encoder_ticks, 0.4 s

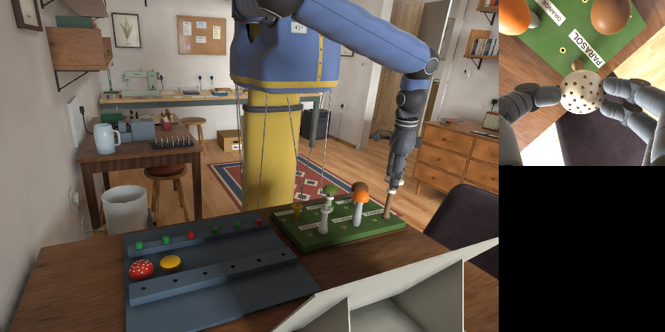R joints 88 18 -111 101 -66 -3 40, 672 40 914, -4 7 -100, -68 73 8, 46, tips 0 -35 158, 15 34 161, -15 34 161. Torso joints 853. Base. Camera 1310 -721 1293, -86 35 -36, 37 93 3
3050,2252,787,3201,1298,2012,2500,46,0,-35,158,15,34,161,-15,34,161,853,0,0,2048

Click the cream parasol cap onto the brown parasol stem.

3052,2253,789,3205,1296,2013,2502,31,0,-28,157,15,27,159,-15,26,158,853,0,0,2048
